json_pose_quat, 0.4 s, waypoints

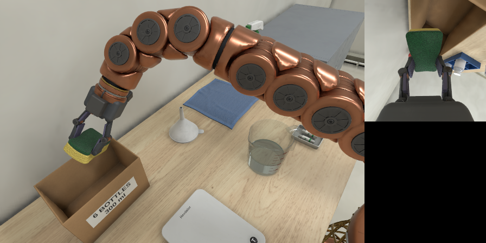R 746 418 248, 19 66 -73, -85 -26 -45, 49. Camera 335 492 611, 53 -49 -69, -74 -67 -9
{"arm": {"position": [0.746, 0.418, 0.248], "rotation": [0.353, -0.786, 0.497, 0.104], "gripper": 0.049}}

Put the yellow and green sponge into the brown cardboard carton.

{"arm": {"position": [0.747, 0.417, 0.249], "gripper": 0.048}}
